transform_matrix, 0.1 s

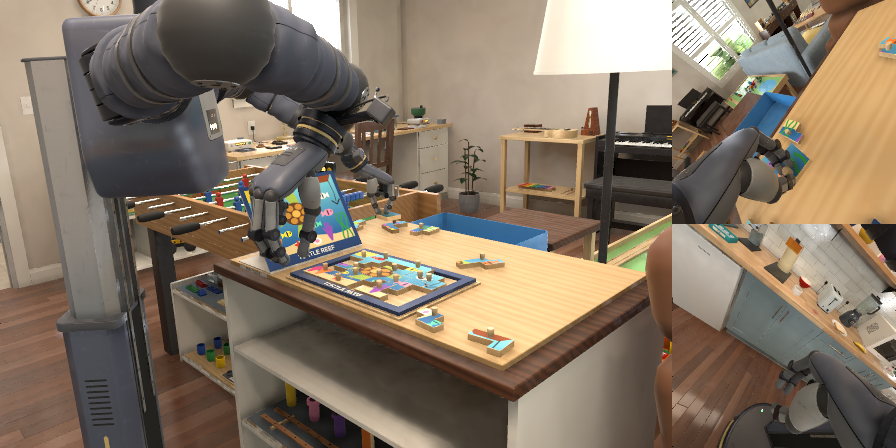R 266 -295 255, 0 0 -100, -81 -59 0, 19, tips 15 30 124, 24 64 125, 6 64 126, -10 41 66, -22 39 59. L 450 582 91, 0 0 -100, -97 -23 0, 5, tips 15 -37 124, 24 -58 125, 6 -56 125, -10 -41 63, -21 -39 57. Base. Camera 328 -1005 473, 0 97 -25, 100 -1 -5
right matrix: 0.592 -0.806 0.003 0.266 -0.806 -0.592 -0.001 -0.295 0.003 -0.002 -1.000 0.255; gripper: 0.019; thumb: 0.015 0.030 0.124; index: 0.024 0.064 0.125; middle: 0.006 0.064 0.126; ring: -0.010 0.041 0.066; little: -0.022 0.039 0.059
left matrix: 0.234 -0.972 -0.001 0.450 -0.972 -0.234 0.001 0.582 -0.001 0.000 -1.000 0.091; gripper: 0.005; thumb: 0.015 -0.037 0.124; index: 0.024 -0.058 0.125; middle: 0.006 -0.056 0.125; ring: -0.010 -0.041 0.063; little: -0.021 -0.039 0.057
base: 0.000 0.000 0.000

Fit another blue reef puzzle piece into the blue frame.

right matrix: 0.592 -0.806 0.003 0.266 -0.806 -0.592 0.000 -0.295 0.002 -0.003 -1.000 0.255; thumb: 0.014 0.030 0.124; little: -0.021 0.039 0.059
left matrix: 0.259 -0.966 -0.001 0.452 -0.966 -0.259 0.001 0.523 -0.001 0.000 -1.000 0.091; gripper: 0.000; thumb: 0.015 -0.041 0.123; index: 0.023 -0.056 0.125; middle: 0.006 -0.054 0.125
